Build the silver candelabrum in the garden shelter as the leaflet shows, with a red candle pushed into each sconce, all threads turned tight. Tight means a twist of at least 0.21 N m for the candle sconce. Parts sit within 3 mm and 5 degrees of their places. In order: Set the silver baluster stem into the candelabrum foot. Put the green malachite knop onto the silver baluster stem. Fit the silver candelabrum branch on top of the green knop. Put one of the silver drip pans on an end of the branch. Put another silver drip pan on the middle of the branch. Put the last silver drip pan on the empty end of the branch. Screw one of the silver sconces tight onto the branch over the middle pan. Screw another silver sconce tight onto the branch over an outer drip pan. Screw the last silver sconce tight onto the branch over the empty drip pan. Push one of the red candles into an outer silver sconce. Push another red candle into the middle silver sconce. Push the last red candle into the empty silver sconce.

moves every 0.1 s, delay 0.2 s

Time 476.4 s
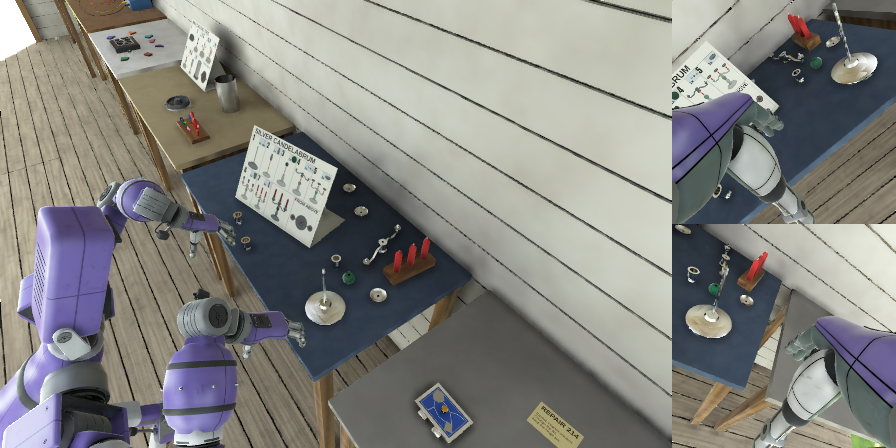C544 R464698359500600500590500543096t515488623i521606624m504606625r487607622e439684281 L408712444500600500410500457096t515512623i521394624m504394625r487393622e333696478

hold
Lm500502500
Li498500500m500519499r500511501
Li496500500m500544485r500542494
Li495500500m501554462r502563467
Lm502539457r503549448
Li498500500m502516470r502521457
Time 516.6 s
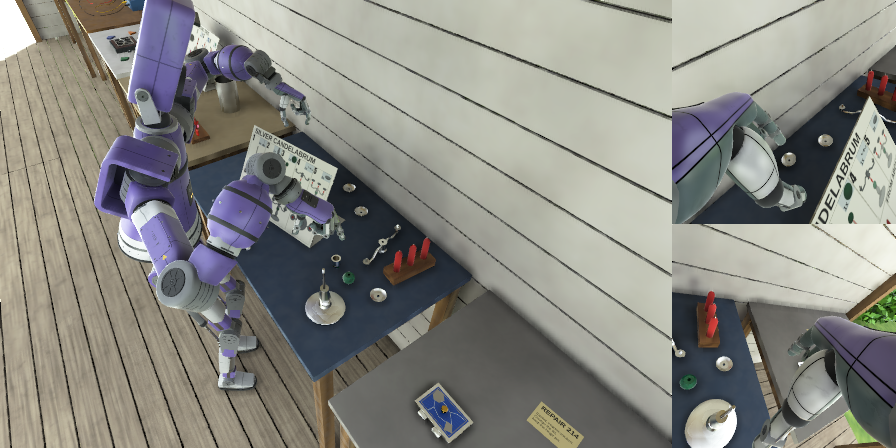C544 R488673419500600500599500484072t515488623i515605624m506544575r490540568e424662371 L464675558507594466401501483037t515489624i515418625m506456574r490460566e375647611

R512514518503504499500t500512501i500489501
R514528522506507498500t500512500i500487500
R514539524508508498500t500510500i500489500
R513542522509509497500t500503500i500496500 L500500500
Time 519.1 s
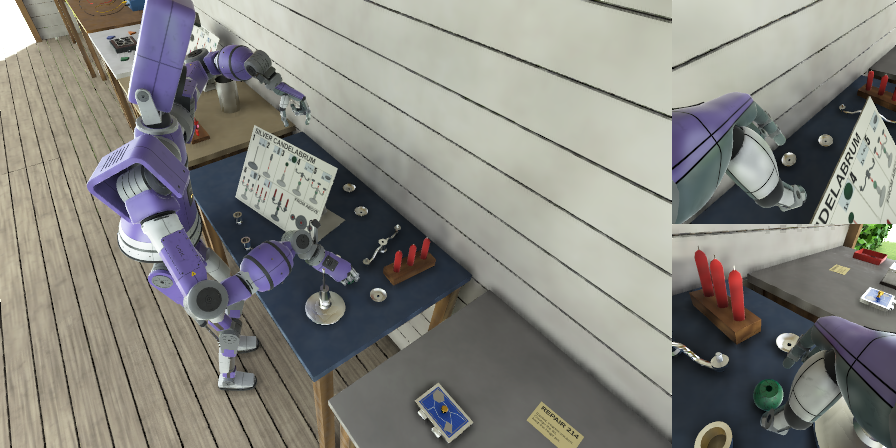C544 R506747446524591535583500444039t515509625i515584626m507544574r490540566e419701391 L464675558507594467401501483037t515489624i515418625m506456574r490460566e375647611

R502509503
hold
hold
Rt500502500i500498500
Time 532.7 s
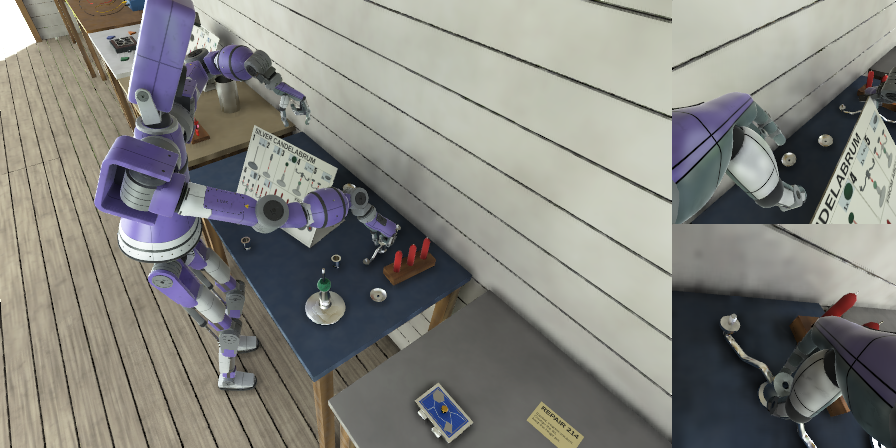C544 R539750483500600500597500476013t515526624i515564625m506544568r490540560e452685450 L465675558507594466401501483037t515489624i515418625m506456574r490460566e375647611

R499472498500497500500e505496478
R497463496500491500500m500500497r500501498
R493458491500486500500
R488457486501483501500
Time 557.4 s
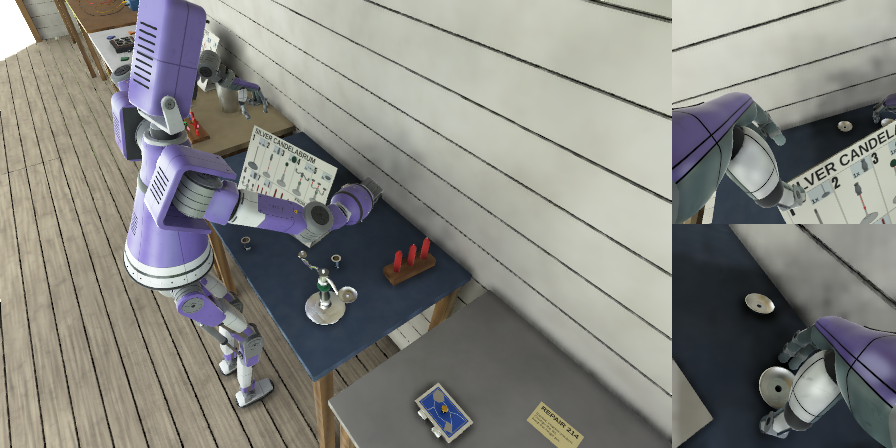C544 R523754530485599504528500596066t515506625i524588626m506587625r490540566e481690447 L427675575523594474423501436037t515489624i515418625m506456574r490460566e323647576

Rt500503500i500496500m500495500
Rt500499500i500499500m500499500
Rt500501500i500497500m500499500r500500499
Rt500503499i500497499r500500498
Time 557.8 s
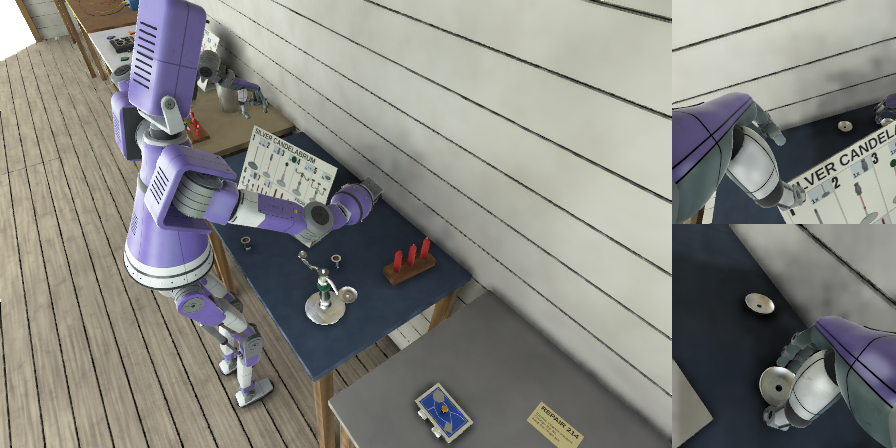C544 R522754530485599504528500596050t515515625i524580626m506580626r490540566e481690447 L427675575523594474423501436037t515489624i515418625m506456574r490460566e323647576

Rr500500497
Ri500497500m500498500
hold
R500498500
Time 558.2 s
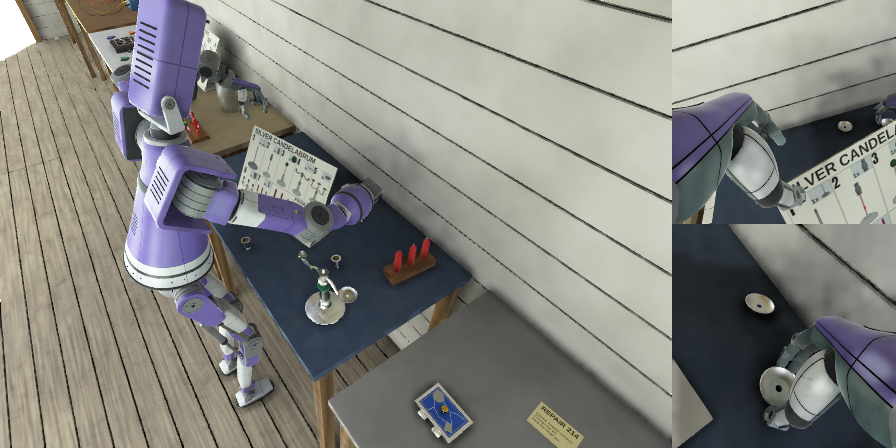C544 R523754530485599504528500596048t515515624i524578625m506579626r490540564e481690447 L427675575523594474423501436037t515489624i515418625m506456574r490460566e323647576

R502490499t501503500
R506483496
R514483489
R521484482
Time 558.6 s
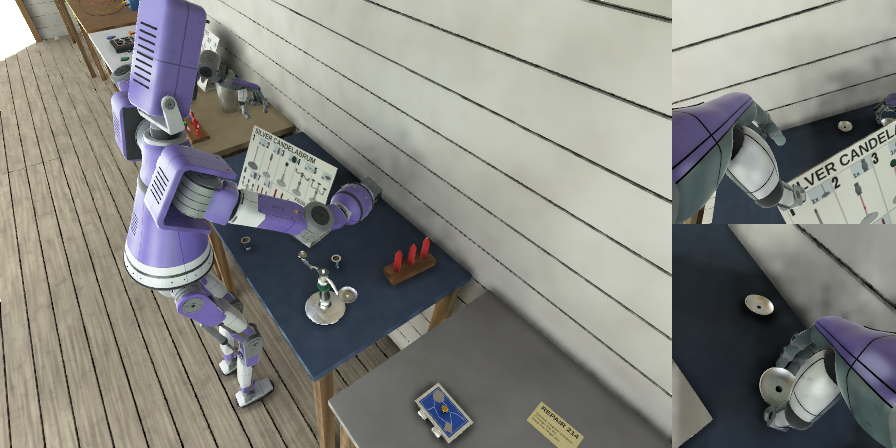C544 R523753530485599504528500596048t515515624i524577626m506578626r490540563e482690447 L427675575523594474423501436037t515489624i515418625m506456574r490460566e323647576

R520474479500502500500t500502500
R514462478500504500500
R506459473500505500500m500500499e511485461
R501460465500506500500
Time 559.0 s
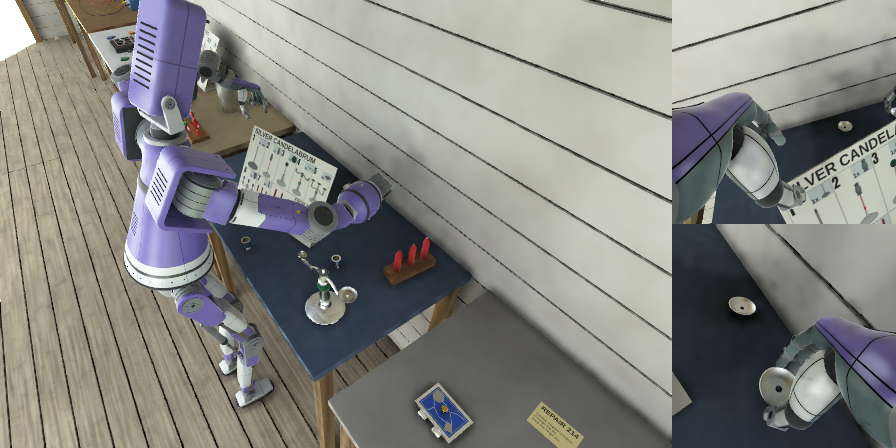C544 R530744523485599505529500596048t515515624i524577626m506578626r490540563e485686442 L427675575523594474423501436037t515489624i515418625m506456574r490460566e323647576

R495468459500506501500
R492478456500506501500t500503500
R492489462
R492497471500501501500
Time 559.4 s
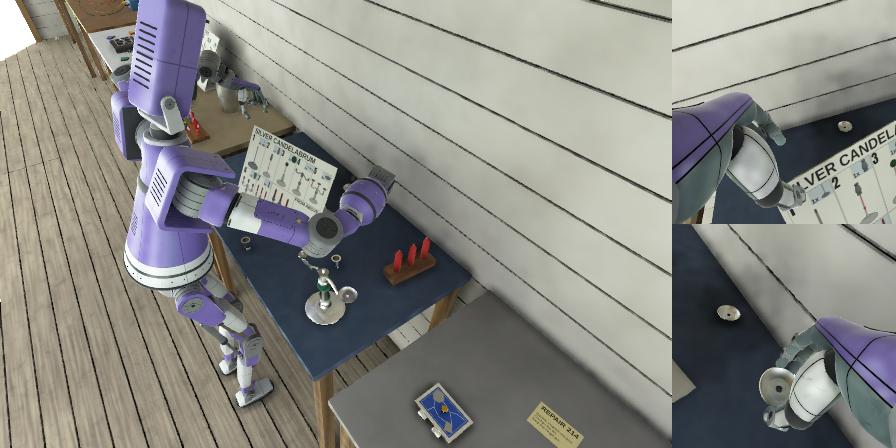C544 R531727509486599506537500593048t515515624i524577626m506578625r490540563e489680422 L427675575523594474423501436037t515489624i515418625m506456574r490460566e323647576

R495501484
Rt501503500
hold
hold
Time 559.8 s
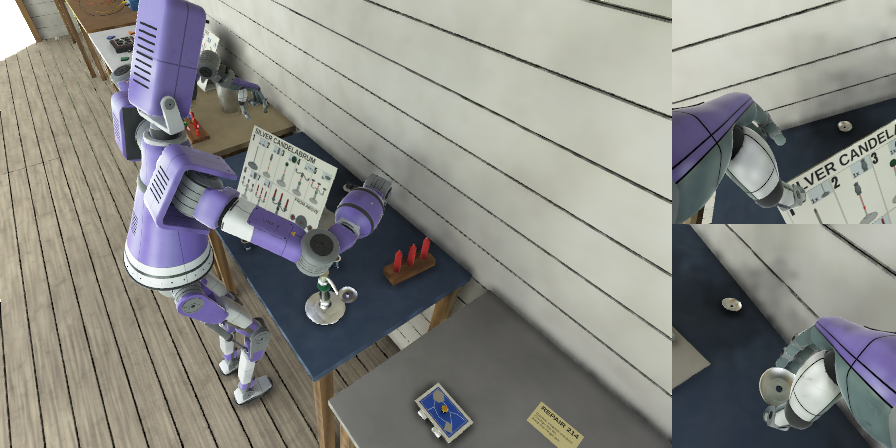C544 R528724496486599507540499592048t515515624i524577626m506578625r490540563e487679408 L427675575523594474423501436037t515489624i515418625m506456574r490460566e323647576

B500501499
B499504494
B498509483
B497515471
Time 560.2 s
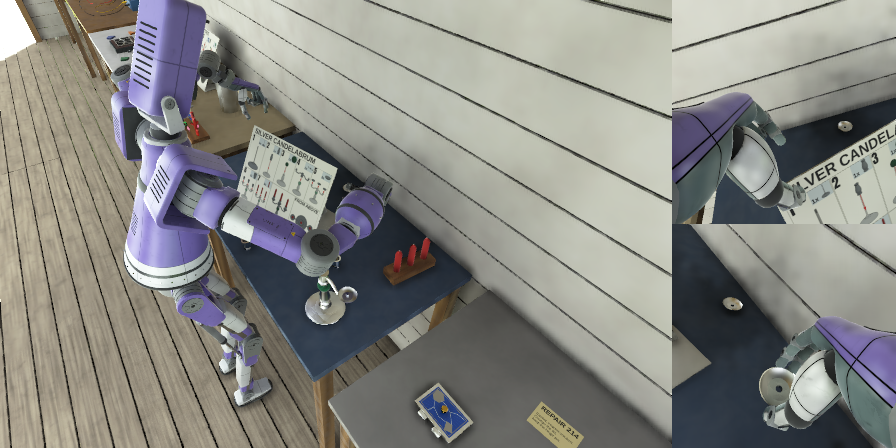C544 R528724496486599506540500592048t515515624i524577626m506578625r490540563e487679409 L427675575523594474423501436037t515489624i515418625m506456574r490460566e323647576

B496521460
B495527450
B494531442
B494533438
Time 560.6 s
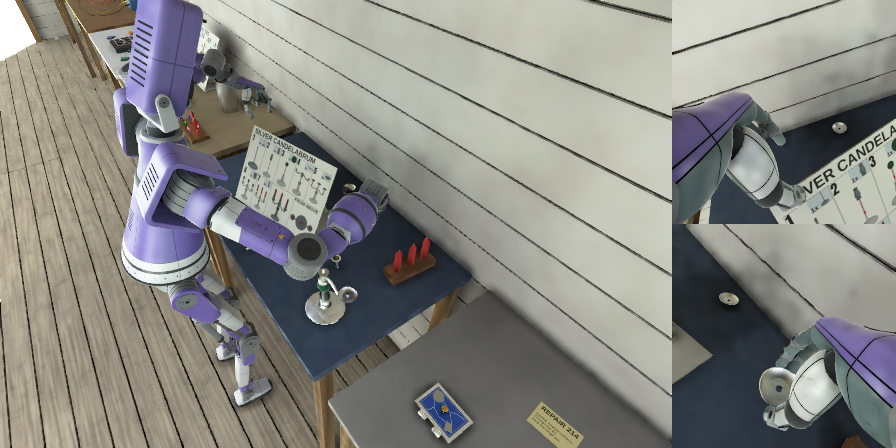C544 R526724489486599508547500588048t515515624i524577626m506578625r490540563e477679405 L432675576520594473418501443037t515489624i515418625m506456574r490460566e328647585

B494534435
B494535433
B494534435
B495532440
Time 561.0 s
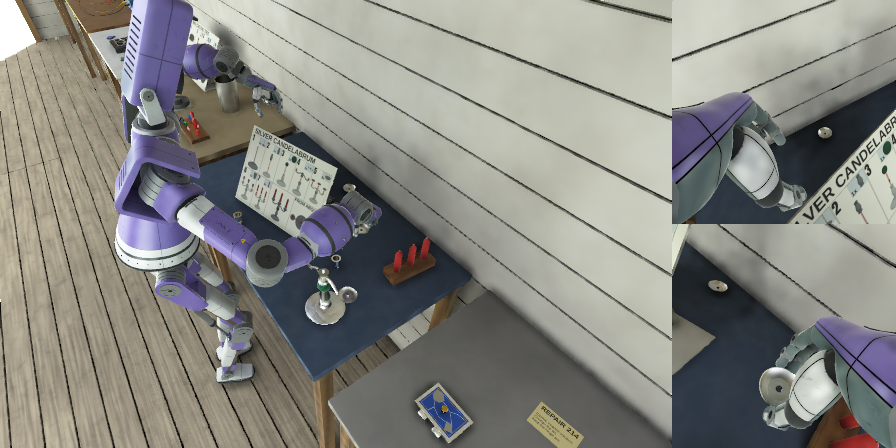C544 R518724473488599510563500578048t515515624i524577626m506578625r490540563e454679400 L441675576515594469409501459037t515489624i515418625m506456574r490460566e341647605

B495529445
B496524453
B496519463
B497514475
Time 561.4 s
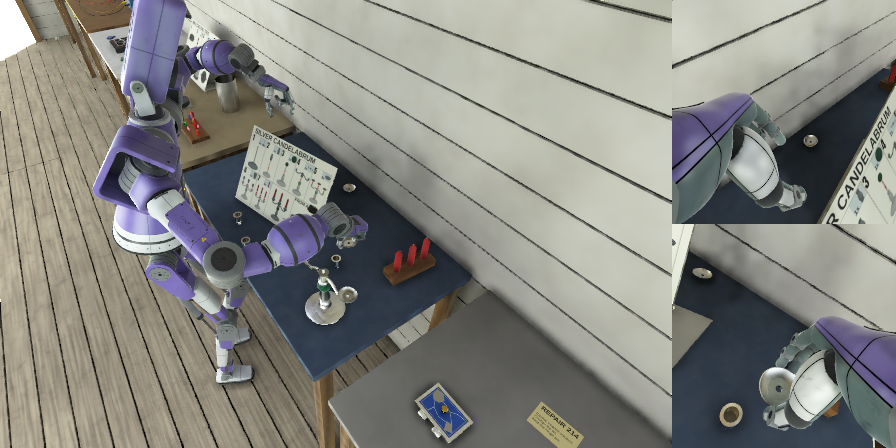C544 R507724460490599512576500565048t515515624i524577626m506578625r490540563e431679399 L451675575509594467403501476037t515489624i515418625m506456574r490460566e358647621

B498507487
hold
hold
hold
